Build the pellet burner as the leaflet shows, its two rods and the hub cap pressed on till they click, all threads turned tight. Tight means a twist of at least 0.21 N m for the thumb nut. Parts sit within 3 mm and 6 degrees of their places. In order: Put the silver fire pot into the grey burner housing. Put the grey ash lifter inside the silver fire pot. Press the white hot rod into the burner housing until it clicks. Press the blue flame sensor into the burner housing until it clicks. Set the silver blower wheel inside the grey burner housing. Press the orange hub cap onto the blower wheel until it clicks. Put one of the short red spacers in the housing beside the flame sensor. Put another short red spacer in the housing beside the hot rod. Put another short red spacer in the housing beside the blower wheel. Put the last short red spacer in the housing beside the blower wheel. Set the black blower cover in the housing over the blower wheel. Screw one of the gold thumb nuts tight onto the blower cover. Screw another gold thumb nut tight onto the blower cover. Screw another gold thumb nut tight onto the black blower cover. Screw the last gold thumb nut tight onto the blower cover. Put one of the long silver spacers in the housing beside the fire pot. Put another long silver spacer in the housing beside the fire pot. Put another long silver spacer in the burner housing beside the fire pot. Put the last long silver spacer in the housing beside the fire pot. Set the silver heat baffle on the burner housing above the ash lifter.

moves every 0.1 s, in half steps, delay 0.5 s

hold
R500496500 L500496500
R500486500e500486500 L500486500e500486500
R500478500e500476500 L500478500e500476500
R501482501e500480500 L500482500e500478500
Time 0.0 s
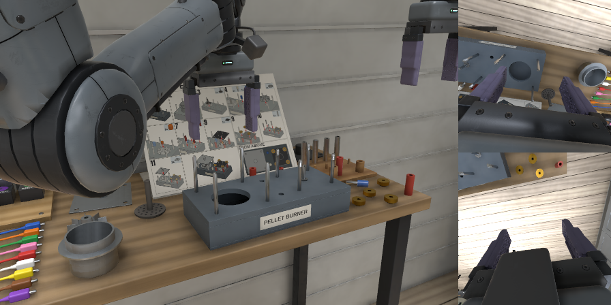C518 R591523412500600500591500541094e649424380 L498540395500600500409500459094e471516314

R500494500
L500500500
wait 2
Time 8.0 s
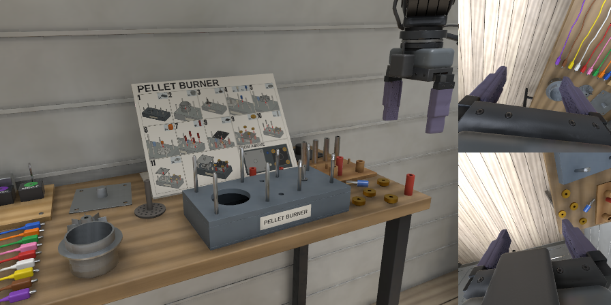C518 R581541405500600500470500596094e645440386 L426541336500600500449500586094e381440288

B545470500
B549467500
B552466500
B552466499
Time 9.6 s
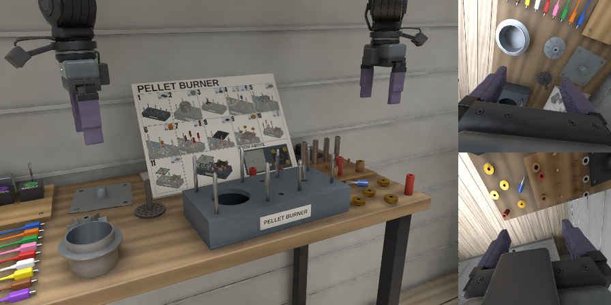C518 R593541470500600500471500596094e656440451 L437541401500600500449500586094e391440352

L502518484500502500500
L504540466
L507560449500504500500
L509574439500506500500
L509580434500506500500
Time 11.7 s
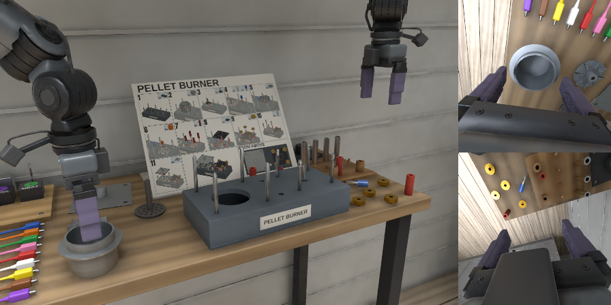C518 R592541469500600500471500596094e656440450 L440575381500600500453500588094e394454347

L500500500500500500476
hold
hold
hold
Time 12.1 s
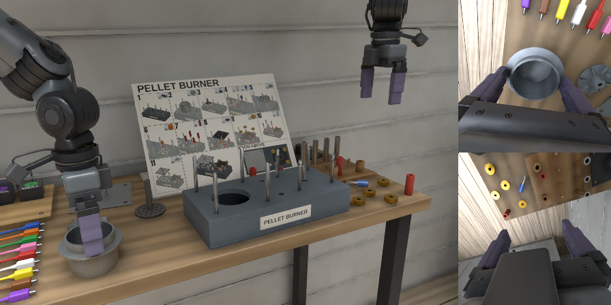C518 R592541469500600500471500596094e656440450 L440581381500600500453500588094e395457350

hold
hold
hold
hold
L504478502
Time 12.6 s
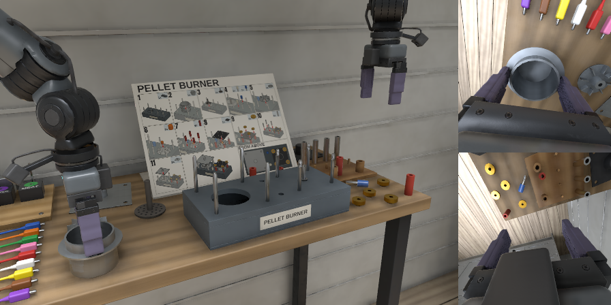C518 R592541469500600500471500596094e656440450 L440581381500600500453500588086e395457350

L513456507e494480497
L533442521e495484515
L554436534500502500500e502496542
L567434542e504502562
L570434542500502500500e510504578
L570434542500502500500e516504590
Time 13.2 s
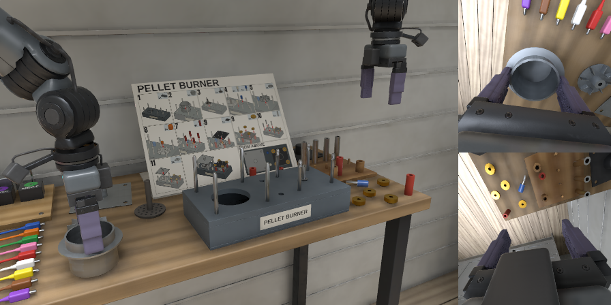C518 R593541469500600500471500596094e656440450 L440579381500600500453500588080e394456349

L571434543e524502601
L570436542500502500500e532498607
L571438543e539486614
L575444545e557466630
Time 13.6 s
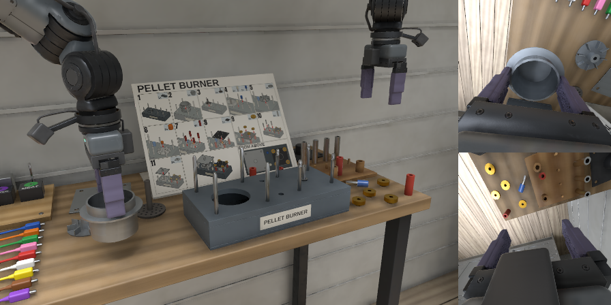C518 R593541469500600500471500596094e656440450 L450566387500600500453500588080e394455357

L579454546500502500500e575448638
L583472548e584460621
L585494549e592470603
L581524548499502499500e587498578
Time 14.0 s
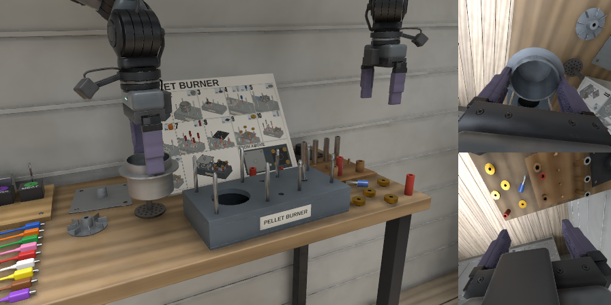C518 R592541469500600500471500596094e656440450 L466551396500600500455500589080e399455378

L570548542e574530549
L549572525501502499500e549558520
L525582515e526570495
L508572506
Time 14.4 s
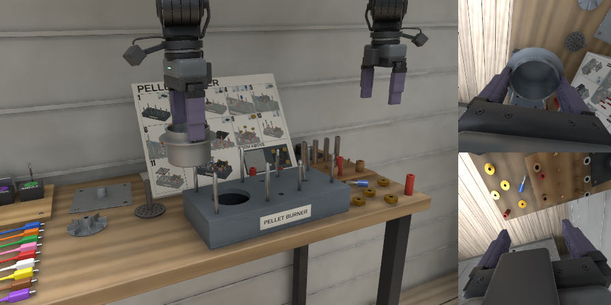C518 R592541469500600500471500596094e656440450 L483542406499600500456500590080e415447407

L500550500
L497524500
L497506500
hold
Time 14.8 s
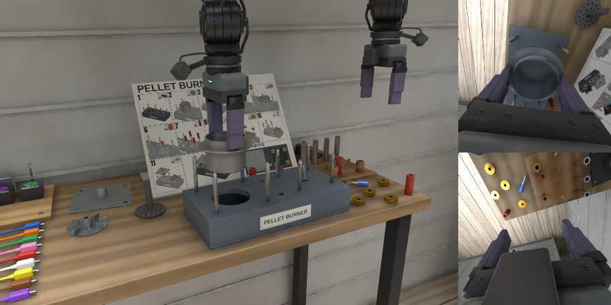C518 R592541469500600500471500596094e656440450 L497549415500600500457500590080e431452419

hold
L500506500
L500514500
L499518499
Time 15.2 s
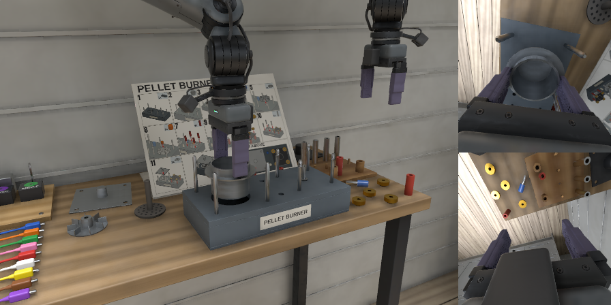C518 R592541469500600500471500596094e656440450 L499564416500600500457500590080e433461417

L500516500
L499522501
L500530500
L500534500
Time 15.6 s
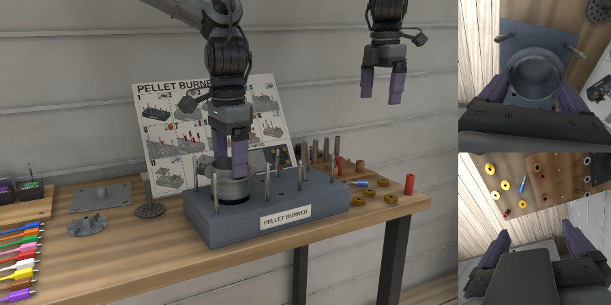C518 R592541469500600500471500596094e656440450 L499564416500600500457500590080e433461416

L500532500
L500526500
L500516500
L499508501
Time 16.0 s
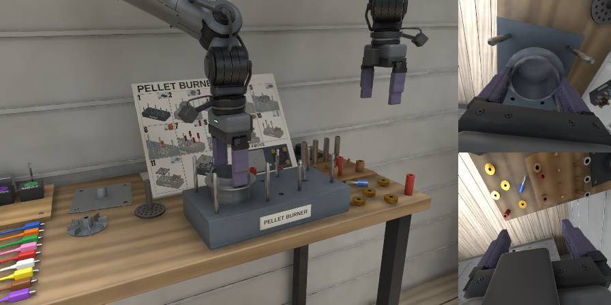C518 R592541469500600500471500596094e656440450 L499569416500600500457500590080e434464415

Le505496506
L500500500
hold
L500502500499500501514
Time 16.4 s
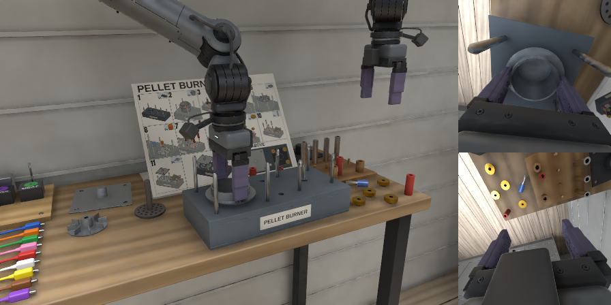C518 R592541469500600500471500596094e656440450 L499576416500600500457500590080e435469414

hold
hold
L500502500500500500500
hold
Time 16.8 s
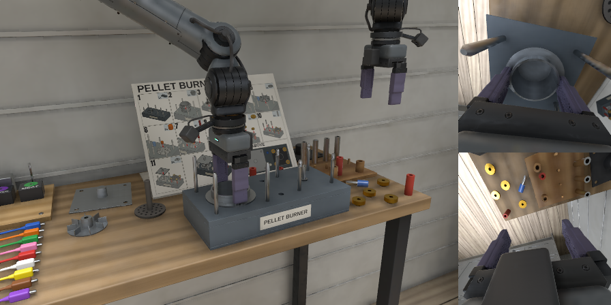C518 R592541469500600500471500596094e656440450 L499577416500600500457500590080e435468414

hold
L500496500
L497476500
L490454504500500500460
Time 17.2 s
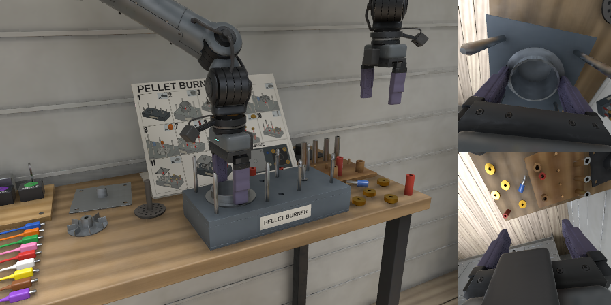C518 R592541469500600500471500596094e656440450 L499577416500600500457500590093e436468415

L456454514500500500460
L421464525500500500460
L399474530500500500460
L397478531500500500460e429450457
